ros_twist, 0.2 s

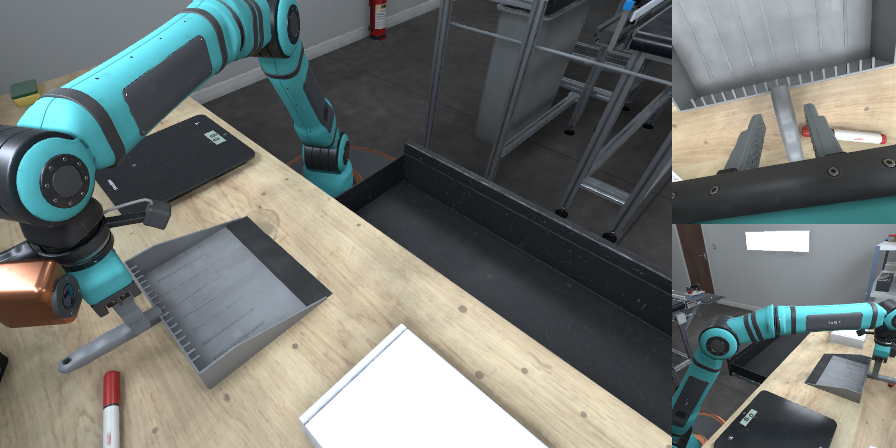R 781 470 977, 0 0 -100, 0 100 0, 44. Camera 756 870 1407, -45 -54 -71, -74 67 -5

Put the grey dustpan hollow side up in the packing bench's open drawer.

twist: {linear: {x: 0.002, y: 0.000, z: -0.109}, angular: {x: -0.01, y: -0.02, z: 0.00}}
gripper: {position: 0.041}
